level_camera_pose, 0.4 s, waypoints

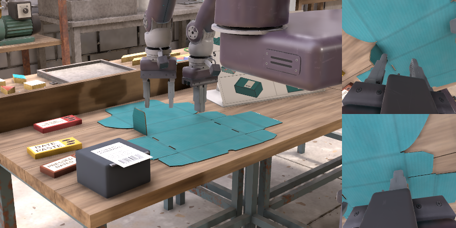R 82 455 1447, 0 100 0, 81 0 58, 0. L -34 412 1356, 0 100 0, 100 0 -4, 54. Base. Camera 493, 0 31 95, 100 0 0
R520614612500600500581500558000 L491603589500600500600500496054 B500500500

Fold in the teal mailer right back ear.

R538615624500600500581500558000 L496607588500600499574500432085
